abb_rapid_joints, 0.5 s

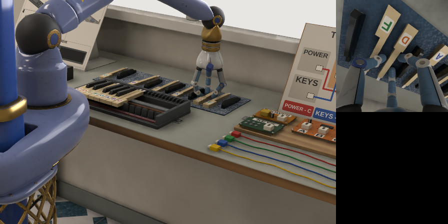R joints 13 65 -39 64 40 62 -127, 569 -318 19, 1 -1 -100, 26 97 -1, 32, tips 0 -24 147, 21 12 147, -21 12 147. Torso joints 515. Base. Camera -1140 -750 611, 89 29 -35, 33 -94 5
MoveAbsJ [12.8,65.1,-38.9,64.3,39.8,62.5,-127.5], vmax, fine, tool0;
g_MoveTo 31.9;
Set_thumb [0.0,-23.8,146.5];
Set_index [20.5,12.0,146.7];
Set_middle [-21.0,12.2,146.9];
Set_torso [515.4];
Set_base [0.0,0.0,0.0];

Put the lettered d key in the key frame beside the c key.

MoveAbsJ [12.8,65.2,-38.8,64.3,39.9,62.2,-127.5], vmax, fine, tool0;
g_MoveTo 20.2;
Set_thumb [0.0,-17.1,146.5];
Set_index [16.5,8.9,146.6];
Set_middle [-14.9,8.5,146.8];
